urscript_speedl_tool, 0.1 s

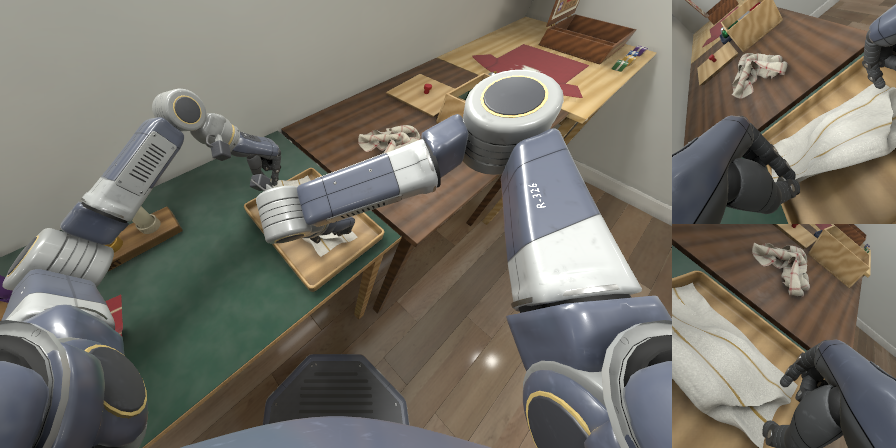R -22 488 321, -8 99 7, 68 0 73, 26, tips 15 18 124, 15 75 126, 6 44 74, -10 40 66, -22 39 59. L -157 451 444, 6 99 -9, -84 0 -55, 0, tips 16 -37 125, 17 -50 125, 6 -45 63, -10 -43 56, -22 -42 51. Base. Head 0 55. Camera 556, 0 82 57, 100 0 0

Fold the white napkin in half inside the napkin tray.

speedl(in_tool([-0.005, -0.006, -0.017, 0.00, 0.00, 0.00]), a=5) # right
rq_move(187) # right
set_thumb([0.000, 0.000, 0.000]) # right
set_index([0.001, -0.011, -0.004]) # right
set_middle([0.000, 0.000, 0.000]) # right
set_ring([0.000, 0.000, 0.000]) # right
set_little([0.000, 0.000, 0.000]) # right
speedl(in_tool([0.006, 0.010, -0.035, 0.00, 0.00, 0.00]), a=5) # left
rq_move(255) # left
set_thumb([0.000, 0.000, 0.000]) # left
set_index([0.000, 0.000, 0.000]) # left
set_middle([0.000, 0.000, 0.000]) # left
set_ring([0.000, 0.000, 0.000]) # left
set_little([0.000, 0.000, 0.000]) # left
set_base([0.000, 0.000, 0.00])
set_head([0.00, 0.00])
